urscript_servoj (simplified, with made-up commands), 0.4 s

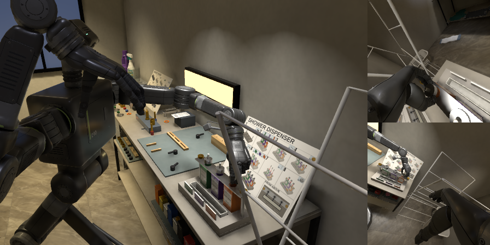R joints 110 67 -41 102 -75 115 -162, 322 -344 548, 0 0 -100, 89 45 0, 96, tips 15 -12 123, 21 106 124, 4 106 125, -13 107 122, -28 104 102. L joints 83 22 -85 66 103 -58 -37, 574 29 170, 0 1 -100, -27 96 1, 28, tips 16 -25 124, 24 -68 125, 7 -69 125, -10 -43 56, -22 -41 51. Torso joints 301. Base. Camera 596 -845 736, -21 90 -37, 98 22 -2
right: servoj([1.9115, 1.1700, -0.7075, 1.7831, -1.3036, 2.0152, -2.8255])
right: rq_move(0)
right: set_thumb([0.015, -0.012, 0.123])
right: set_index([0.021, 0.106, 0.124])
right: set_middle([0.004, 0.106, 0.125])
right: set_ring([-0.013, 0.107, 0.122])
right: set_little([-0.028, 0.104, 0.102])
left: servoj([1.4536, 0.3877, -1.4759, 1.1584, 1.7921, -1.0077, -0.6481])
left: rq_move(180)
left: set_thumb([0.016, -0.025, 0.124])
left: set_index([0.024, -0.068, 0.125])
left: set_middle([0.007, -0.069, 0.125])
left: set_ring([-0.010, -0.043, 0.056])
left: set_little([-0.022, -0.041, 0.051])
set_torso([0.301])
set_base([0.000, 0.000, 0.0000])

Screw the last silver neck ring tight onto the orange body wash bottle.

right: servoj([1.9116, 1.1699, -0.7074, 1.7846, -1.3029, 2.0151, -2.8236])
left: servoj([1.4263, 0.1807, -1.3249, 0.7307, 1.9218, -1.4065, -1.3409])
left: rq_move(182)
left: set_thumb([0.015, -0.024, 0.124])
left: set_little([-0.021, -0.041, 0.052])
set_base([0.000, 0.000, -0.0004])
